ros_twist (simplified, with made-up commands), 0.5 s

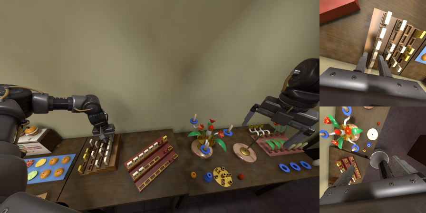R 450 -290 467, 0 0 -100, -59 -80 0, 110. L 458 434 173, 0 0 -100, -41 91 0, 31. Camera 134 20 774, 76 17 -62, 22 -97 0

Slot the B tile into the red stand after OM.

right_twist: {linear: {x: 0.000, y: 0.000, z: 0.000}, angular: {x: 0.00, y: 0.00, z: 0.00}}
right_gripper: {position: 0.110}
left_twist: {linear: {x: 0.006, y: 0.019, z: -0.001}, angular: {x: 0.01, y: 0.01, z: -0.05}}
left_gripper: {position: 0.031}
